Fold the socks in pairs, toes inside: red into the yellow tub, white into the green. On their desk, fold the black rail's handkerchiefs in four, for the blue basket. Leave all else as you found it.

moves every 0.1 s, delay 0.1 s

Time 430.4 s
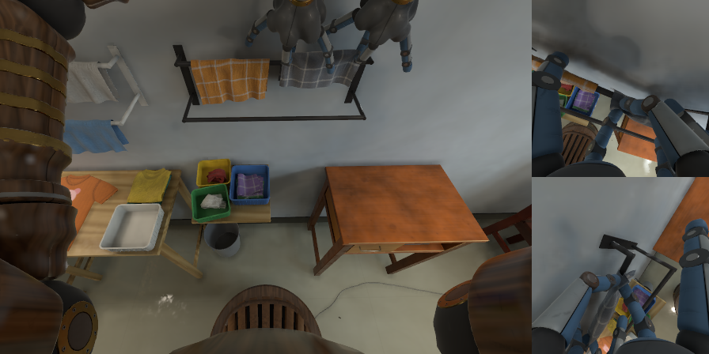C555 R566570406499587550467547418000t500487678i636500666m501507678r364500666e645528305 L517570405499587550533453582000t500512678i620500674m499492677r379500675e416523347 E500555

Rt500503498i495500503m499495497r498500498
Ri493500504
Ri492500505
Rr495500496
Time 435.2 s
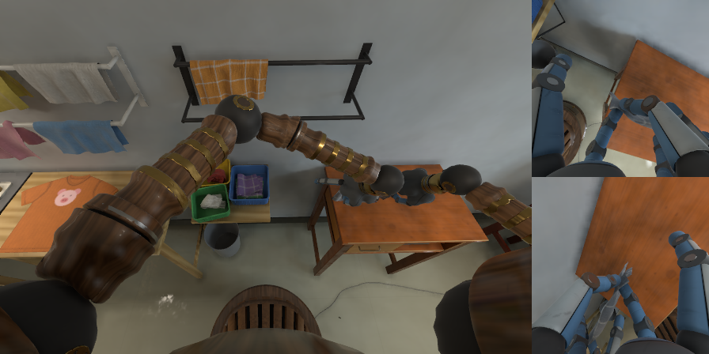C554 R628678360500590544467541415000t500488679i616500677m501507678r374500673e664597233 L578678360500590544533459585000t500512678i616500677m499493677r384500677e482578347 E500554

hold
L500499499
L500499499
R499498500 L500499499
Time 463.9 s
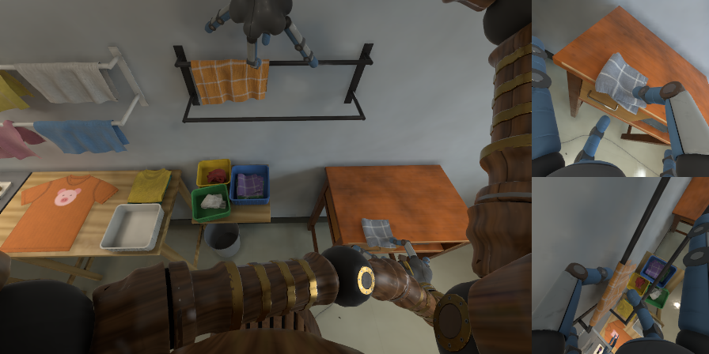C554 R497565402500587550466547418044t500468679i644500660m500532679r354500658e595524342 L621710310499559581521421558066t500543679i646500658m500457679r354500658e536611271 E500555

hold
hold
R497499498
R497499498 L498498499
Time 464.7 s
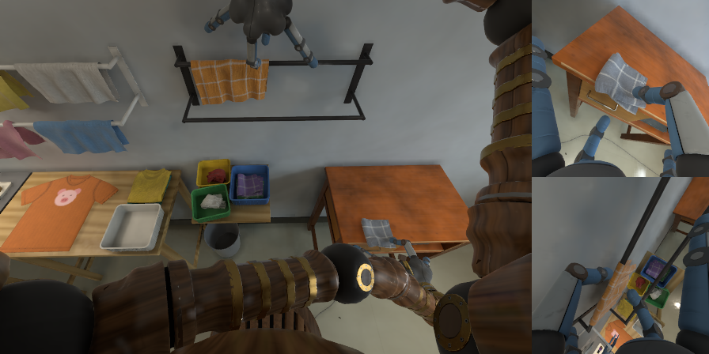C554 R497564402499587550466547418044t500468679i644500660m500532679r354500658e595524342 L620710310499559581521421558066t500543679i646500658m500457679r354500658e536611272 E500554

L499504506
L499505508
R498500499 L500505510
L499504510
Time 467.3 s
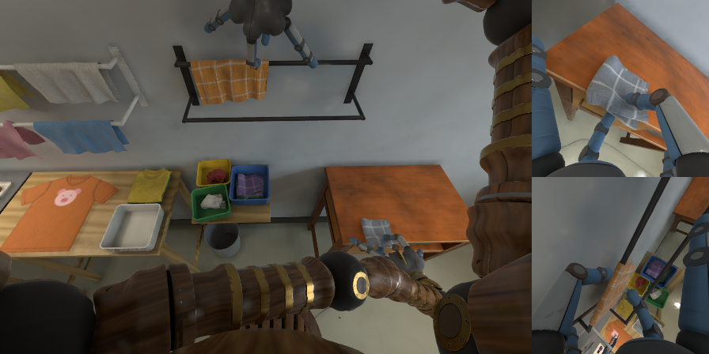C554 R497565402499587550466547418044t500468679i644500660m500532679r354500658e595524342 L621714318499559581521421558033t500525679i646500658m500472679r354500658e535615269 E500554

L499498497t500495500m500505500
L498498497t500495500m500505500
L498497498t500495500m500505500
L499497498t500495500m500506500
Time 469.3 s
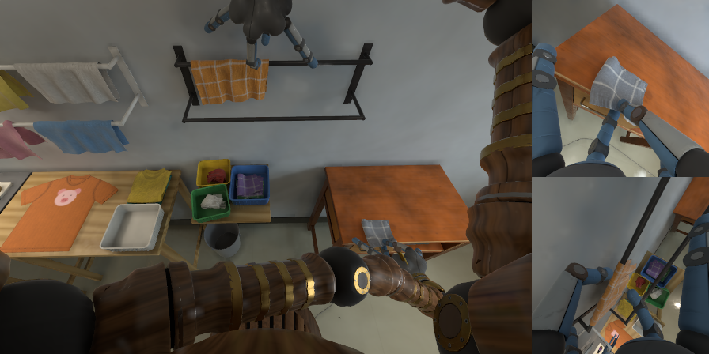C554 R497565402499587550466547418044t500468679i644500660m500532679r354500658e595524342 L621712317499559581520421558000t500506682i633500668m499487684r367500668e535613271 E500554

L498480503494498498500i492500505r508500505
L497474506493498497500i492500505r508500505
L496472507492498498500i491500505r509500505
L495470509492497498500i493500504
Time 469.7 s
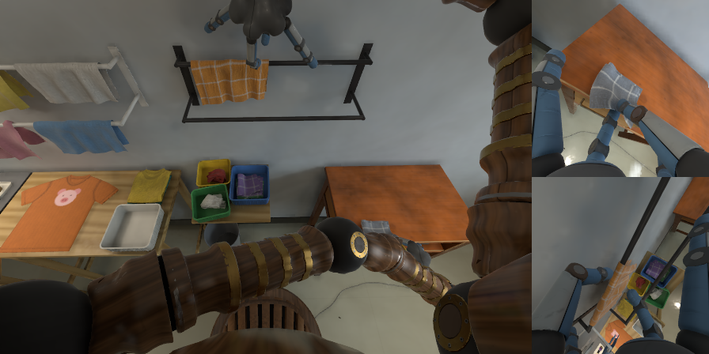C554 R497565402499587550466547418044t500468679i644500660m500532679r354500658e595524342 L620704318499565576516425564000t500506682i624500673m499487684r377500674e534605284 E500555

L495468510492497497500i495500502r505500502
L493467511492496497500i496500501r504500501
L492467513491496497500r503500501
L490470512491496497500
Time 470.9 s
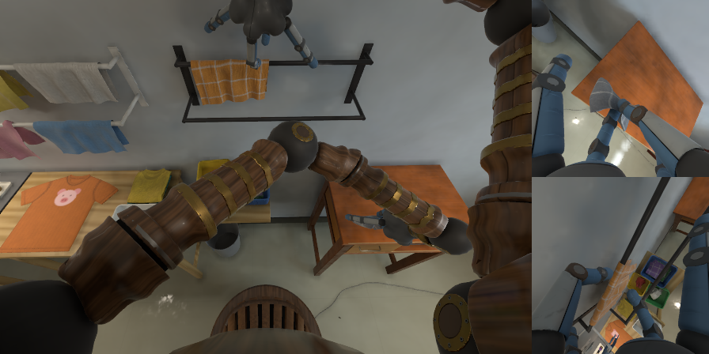C555 R497565402499587550466547418044t500468679i644500660m500532679r354500658e595524342 L602674330500585553500447585000t500506682i616500677m499487684r384500677e512581327 E500554

L475493503497498500500
L485496501498499500500
hold
hold
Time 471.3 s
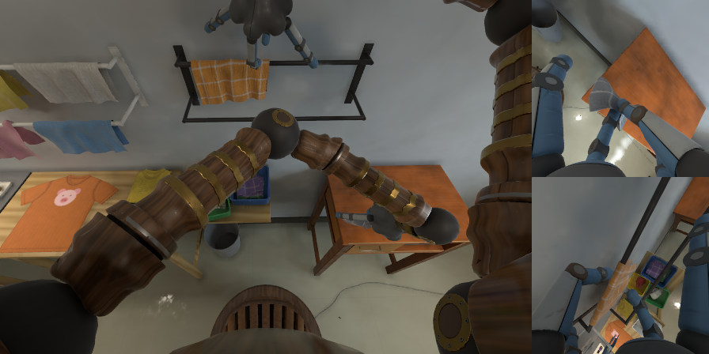C555 R497565402499587550466547418044t500468679i644500660m500532679r354500658e596524342 L594672331500587550498450587000t500506682i615500677m499487684r384500677e504578335 E500554

hold
hold
hold
hold
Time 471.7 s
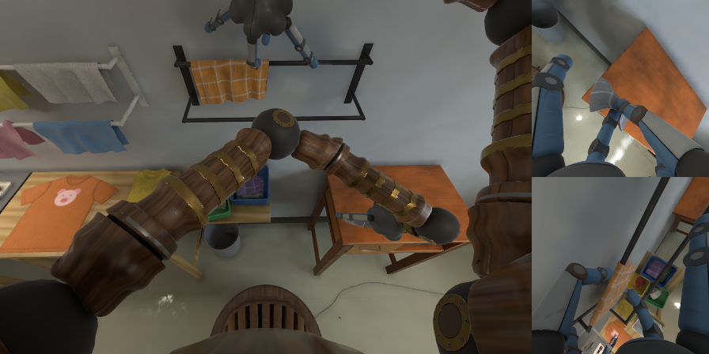C555 R497565402499587550466547418044t500468679i644500660m500532679r354500658e596524342 L594672331499587550499450587000t500506682i615500677m499487684r384500677e503579335 E500555

L499500500
hold
R499499498
hold
hold
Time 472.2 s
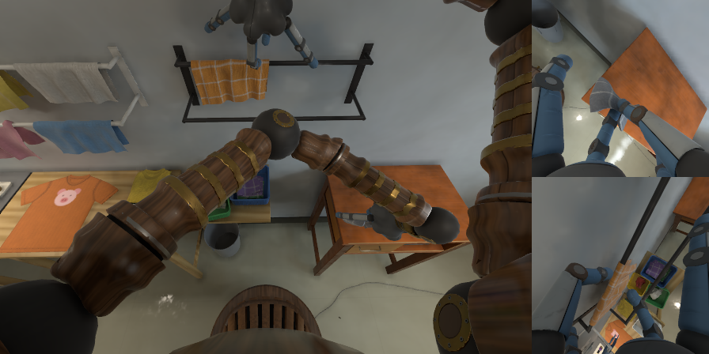C555 R497565402499587550466547418044t500468679i644500660m500532679r354500658e596524342 L594673332499587550499450587000t500506682i615500677m499487684r384500677e504579334 E500554

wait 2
L488496501
L477494504
L471493506
L470493507
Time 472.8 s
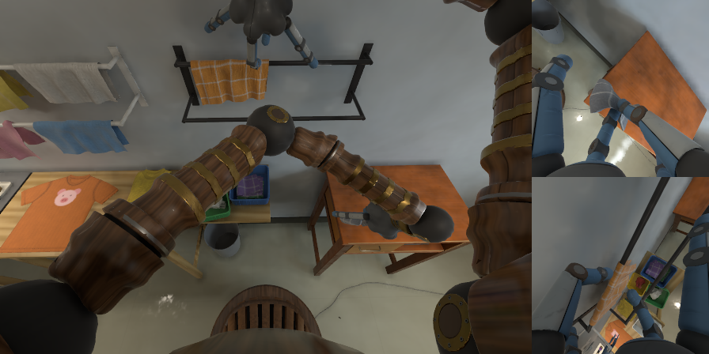C555 R497565402499587550466547418044t500468679i644500660m500532679r354500658e595524342 L589671333500587550499450587000t500506682i615500677m499487684r384500677e499578338 E500555

L470493507
L469494508e474490515
Re500499499 L468494509e472491515
L467493510499500501500e468494515
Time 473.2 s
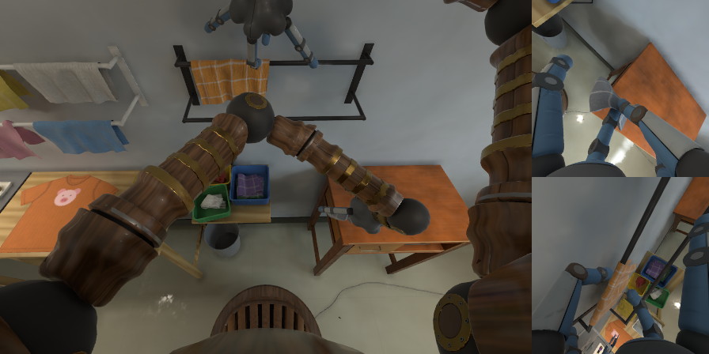C555 R497564402499587550466547418044t500468679i644500660m500532679r354500658e596524342 L577669336500587550498450587000t500506682i615500677m499487684r384500677e489574344 E500554

L466493511e467494514
L465493512e467491513
L465494513499499500500
L465495513
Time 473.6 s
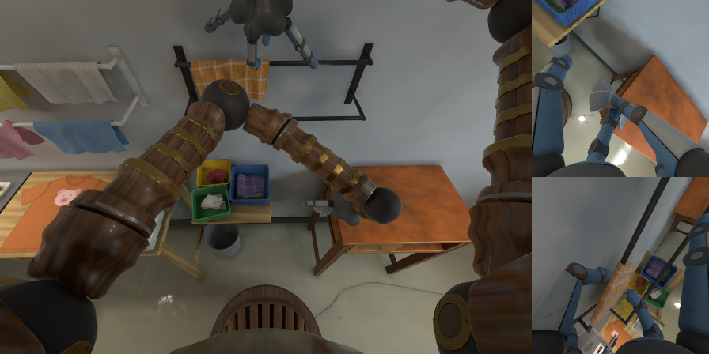C555 R497565402499587550466547418044t500468679i644500660m500532679r354500658e596523341 L562666342500587549499451587000t500506682i615500677m499487684r384500677e475570351 E500554

L465495514
L464495515
L464495517
L464495517499500501500
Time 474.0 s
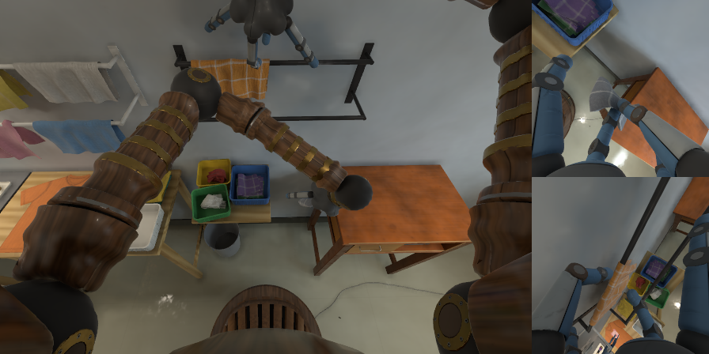C555 R497564402499587550466547418044t500468679i644500660m500532679r354500658e596523341 L547664348500587549498451587000t500506682i615500677m499487684r384500677e459567355 E500554

L464496517e460490505
L464497518e459489503
Re499500501 L464497518e460490501
L465498518e461492499
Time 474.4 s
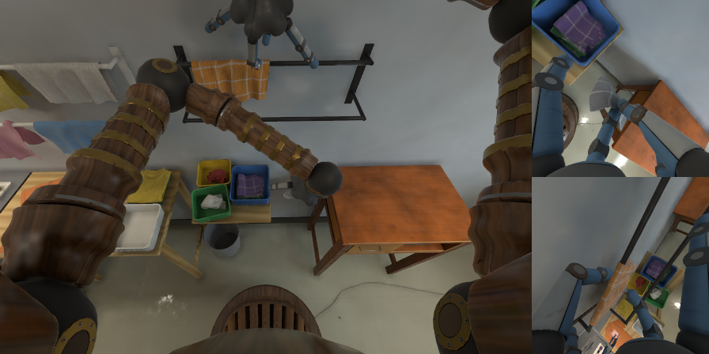C555 R497565402499587550466547418044t500468679i644500660m500532679r354500658e597523341 L532663356500588548499452588000t500506682i615500677m499487684r384500677e442564357 E500555

L466498519e460492498
L466498519499500500500e461493496
L465498521e462491494
L464501521e462494493
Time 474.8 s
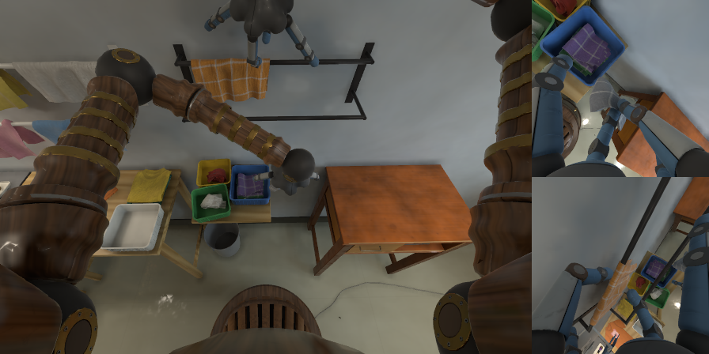C555 R497564402499587550466547418044t500468679i644500660m500532679r354500658e597522341 L517662365500588547499453588000t500506682i615500677m499487684r384500677e425559356 E500554

L464500523e462492492
L465500525
L466501525499500500500
L468501525
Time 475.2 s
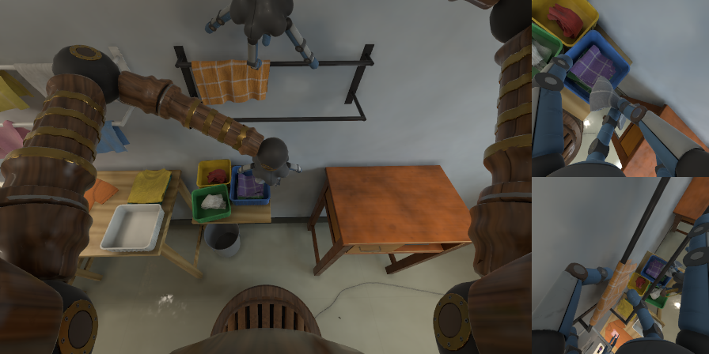C555 R497565402499587550466547418044t500468679i644500660m500532679r354500658e597523341 L502663376500588547499453588000t500506682i615500677m499487684r384500677e409556353 E500554

L473501523
L477501522
L483502520
L488503517e493499497
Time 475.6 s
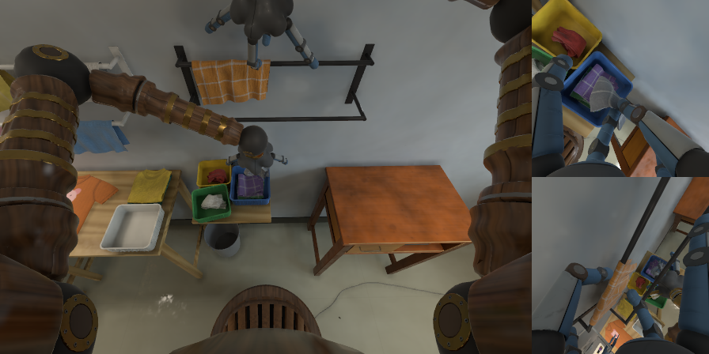C555 R497565402499587550467547418044t500468679i644500660m500532679r354500658e597523341 L490664387500589546499454589000t500506682i615500677m499487684r384500677e397554348 E500554

L492509514
L495515513
L497522511
L498524509500500500500
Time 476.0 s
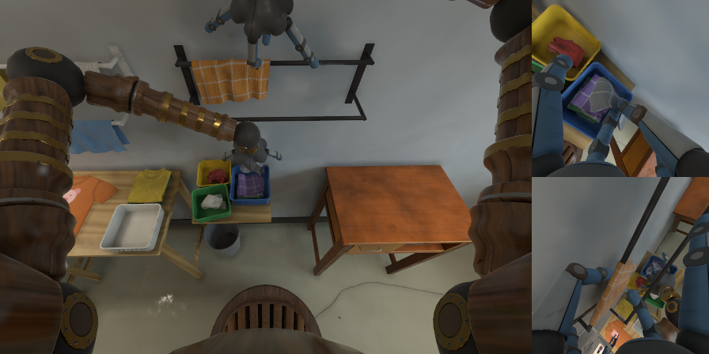C555 R497565402499587550467547418044t500468679i644500660m500532679r354500658e597523341 L485668394500589546499454589000t500506682i615500677m499487684r384500677e395555348 E500555

L499515505
L500505501
hold
hold
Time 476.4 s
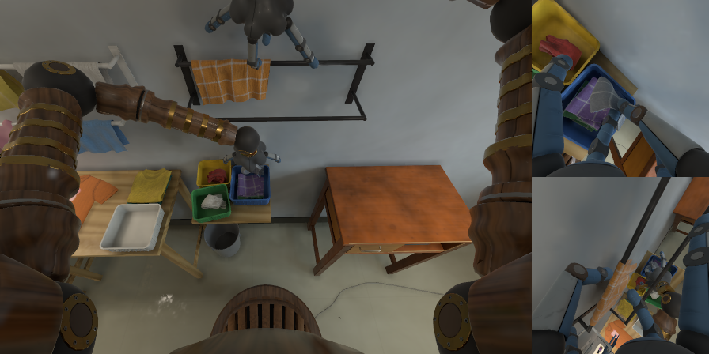C555 R497565401499587550467547418044t500468679i644500660m500532679r354500658e597522341 L485675397500589546499454589000t500506682i615500677m499487684r384500677e396561348 E500554

hold
hold
L501499499
L502499499
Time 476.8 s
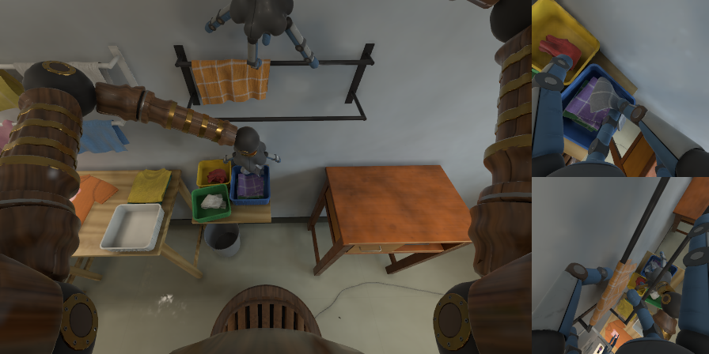C555 R497565402499587550467547418044t500468679i644500660m500532679r354500658e597522341 L485675397500589546499454589000t500506682i615500677m499487684r384500677e396561348 E500555

hold
hold
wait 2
L500500498
L501504498
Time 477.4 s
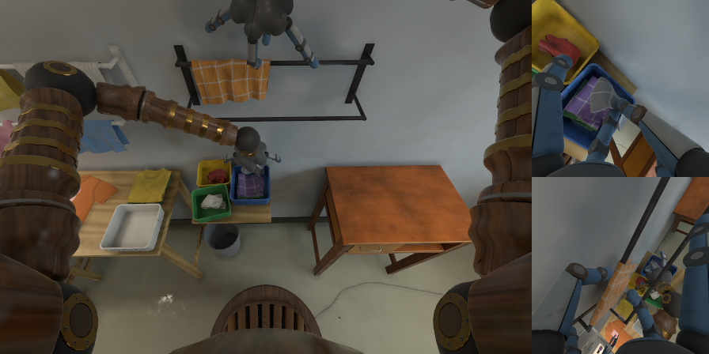C555 R497565402499587550467547418044t500468679i644500660m500532679r354500658e597523341 L485675397500589546499454589000t500506682i615500677m499487684r384500677e396561348 E500554

L502509499
L502512499e507509503
L502512498
L501512497500500500500
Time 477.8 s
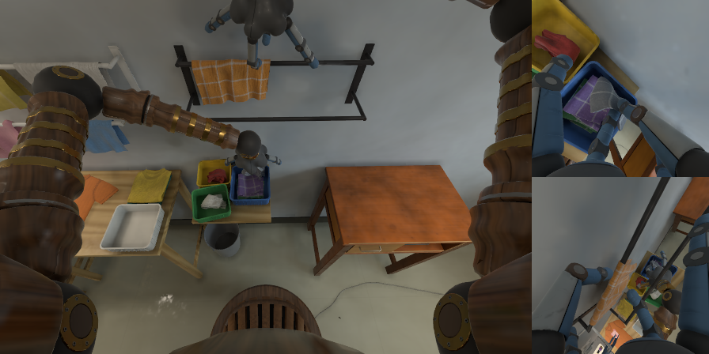C555 R497565402499587550467547418044t500468679i644500660m500532679r354500658e597523341 L486679397500589546499454589000t500506682i615500677m499487684r384500677e397564349 E500555

L500513496
L500512493
L499512491
L498511488
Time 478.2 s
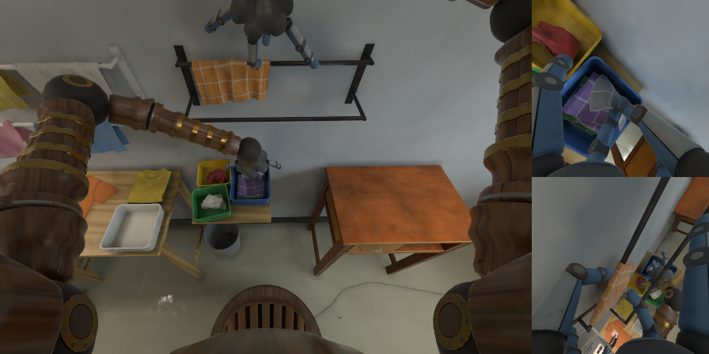C555 R497565401499587550466547418044t500468679i644500660m500532679r354500658e597523341 L486685395500589545499455589000t500506682i615500677m499487684r384500677e398568349 E500554

L498511485
L499510485e500506500
L498509486
L498507487
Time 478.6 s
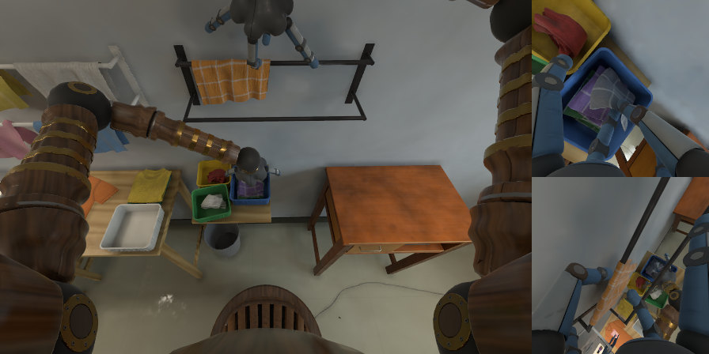C555 R497564402499587550467547418044t500468679i644500660m500532679r354500658e597522341 L485690389500589546499454589000t500506682i615500677m499487684r384500677e398572349 E500555

L498507486
L498507486
L498506486
L499504488
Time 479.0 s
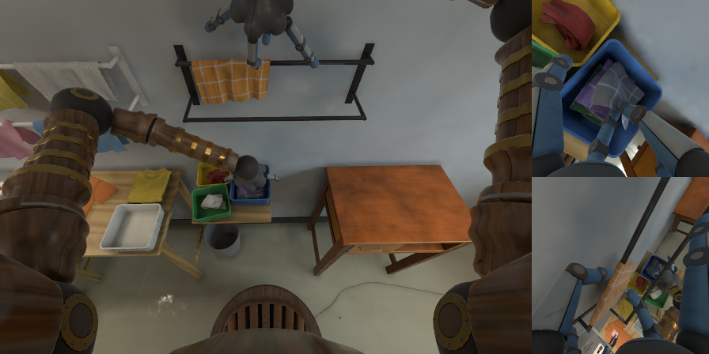C555 R497564402499587550467547418044t500468679i644500660m500532679r354500658e597522341 L484693384500589546499454589000t500506682i615500677m499487684r384500677e397575348 E500554

L499503489
L499501492
L500500497
hold
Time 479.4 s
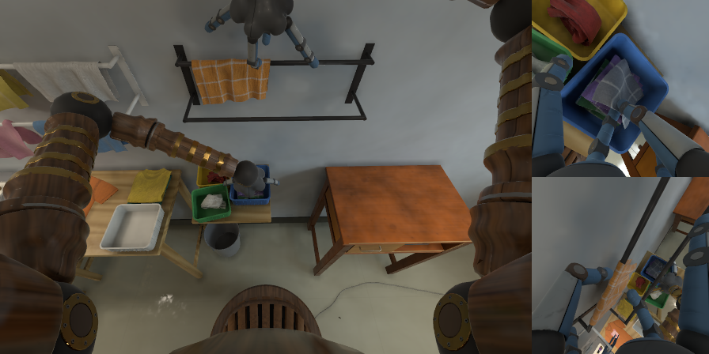C555 R497564402499587550467547418044t500468679i644500660m500532679r354500658e597522341 L484694380500589546499454589000t500506682i615500677m499487684r384500677e396577347 E500554

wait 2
L500499498t500489494i504500498m501521489r496500498
L500498498t500505499i515500492m501504494r485500492
L500498498t500520498i526500484m501484498r475500485
L500497498t500523499i521500487m500481498
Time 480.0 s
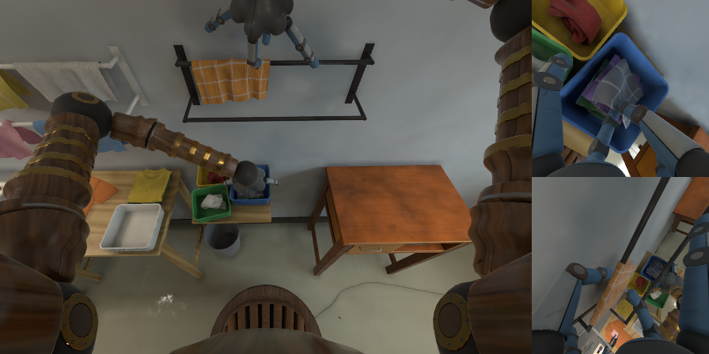C555 R497564402499587550466547418044t500468679i644500660m500532679r354500658e597522341 L484694380500589545499455589000t500507682i620500675m500488683r380500675e396577347 E500554

L500497497t500521499i514500490m500476500r485500489
L500496497t500510498i509500493m500489498r491500493
L501495496
L501494495500500501500m500500499
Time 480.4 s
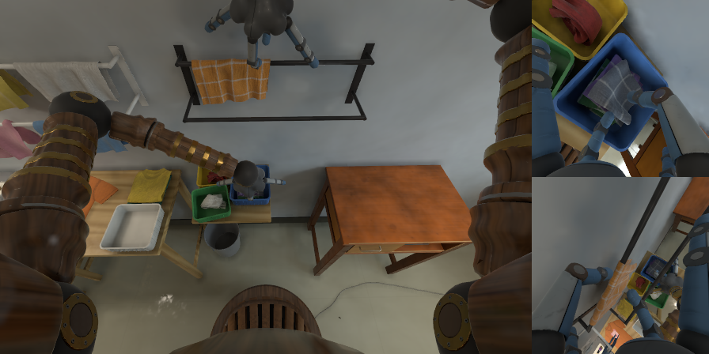C555 R497564402499587550467547418044t500468679i644500660m500532679r354500658e597522341 L484693380500589545499455589044t500531680i642500661m500468680r357500660e395576347 E500554

L500491495500501501500e503491502
L500488494
L499483492500502501500
L498478490499503502500
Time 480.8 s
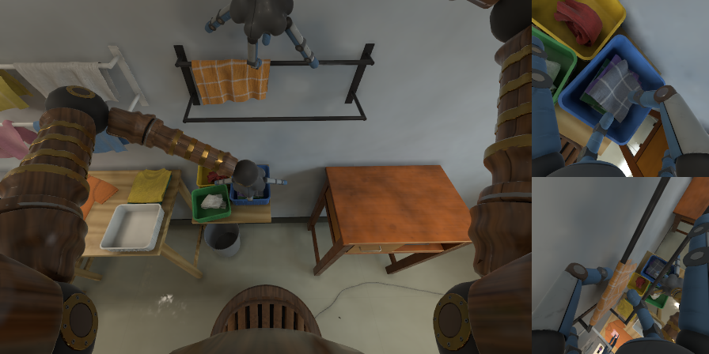C555 R497565402499587550466547418044t500468679i644500660m500532679r354500658e597523341 L484690378499589546500454589044t500532678i646500657m500468679r354500658e395573348 E500554

L496471489500503502500
Re499502501 L493466488500504502500e493470497
L490460488500504502500e491461495
L488457487499504502500
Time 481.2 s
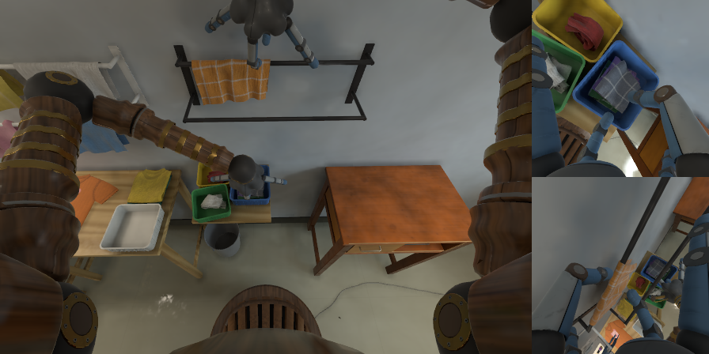C555 R497565402499587550467547418044t500468679i644500660m500532679r354500658e597522341 L482678373500589546506455589044t500532678i646500657m500468679r354500658e392563347 E500554

L485457487499504502500
L484460489500503502500
L489475493500502502500
hold
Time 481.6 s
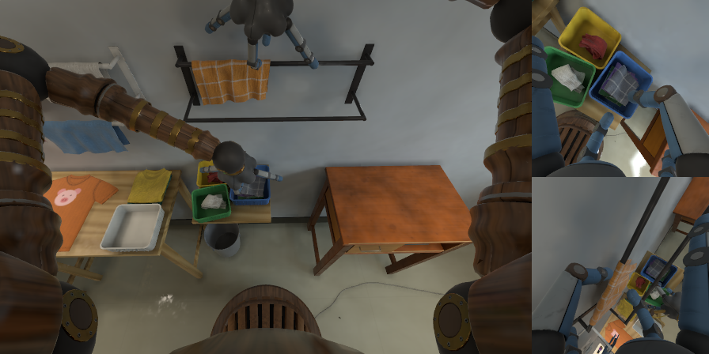C555 R497565402499587550467547418044t500468679i644500660m500532679r354500658e597523341 L476660368500589545512455588044t500532678i646500657m500468679r354500658e385546342 E500554

L500499500
L501500500
hold
hold
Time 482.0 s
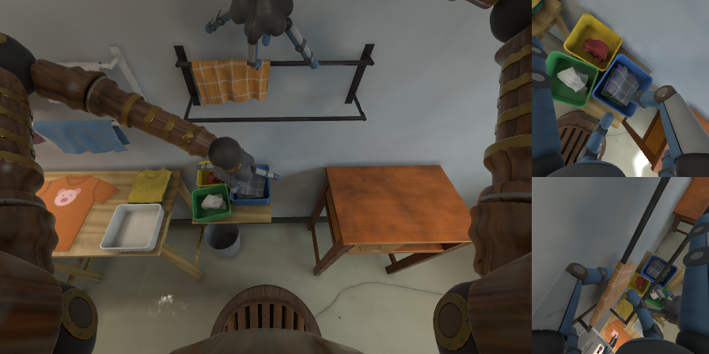C555 R497565402499587550467547418044t500468679i644500660m500532679r354500658e597523341 L474658368499589545513456589044t500532678i646500657m500468679r354500658e385544341 E500554

L496486495501501500500e496486494
L491474491501502501500e491473488
L489467490501502502500e489469485
L489466491501502502500e483480484
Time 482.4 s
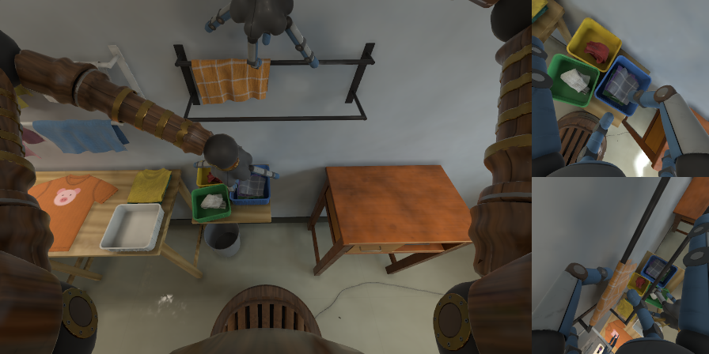C555 R497564402499587550467547418044t500468679i644500660m500532679r354500658e597522341 L473652366500589546515455588044t500532678i646500657m500468679r354500658e383538338 E500555

L488464492500503502500e476488480
L487463493500503501500e472495477
L487461494501503501500e471498476
L486459496501503502500e471504477
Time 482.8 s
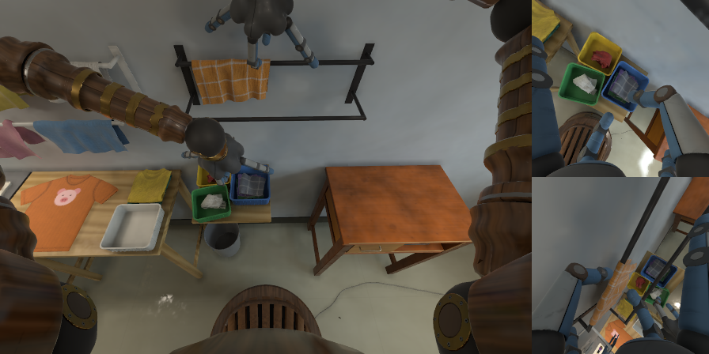C555 R497564402499587550467547418044t500468679i644500660m500532679r354500658e597522341 L467636363499589546520455587044t500532678i646500657m500468679r354500658e373531330 E500555

L487457498501503502500e474499476
L487455501501503502500e476503477
L486453502501503502500e479496475
L486452504501503502500e483489475
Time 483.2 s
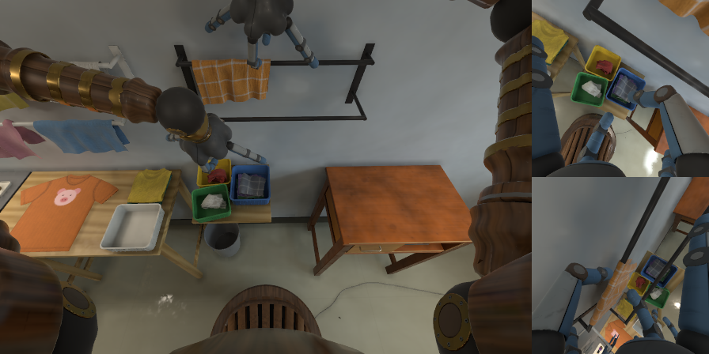C555 R497564402499587550467547418044t500468679i644500660m500532679r354500658e597522341 L461618363500588548525454585044t500532678i646500657m500468679r354500658e361530319 E500554

L487452506501503502500e485502482
L488452508501503502500e487503485
L489454510501502502500e492493486
L490454512502502502500e496486486
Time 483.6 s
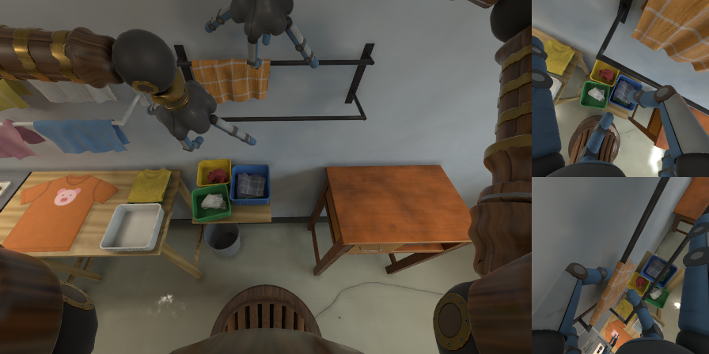C555 R498564402499587550467547418044t500468679i644500660m500532679r354500658e597522341 L455597365500587549531453583044t500532678i646500657m500468679r354500658e354528309 E500555

L492454514e498490491
L494453518e500505504
L495456524500500500500e504508511
L495460529e508498510
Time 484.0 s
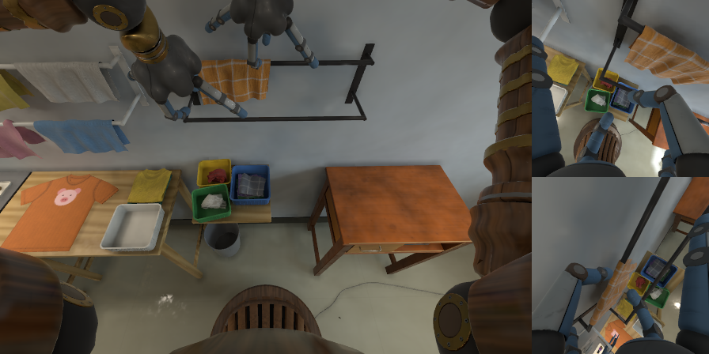C554 R498564402499587550467547418044t500468679i644500660m500532679r354500658e597522341 L451577372500586550533453582044t500532678i646500657m500468679r354500658e352525305 E500554

L497468530
L499478530
L501489530
L502497531
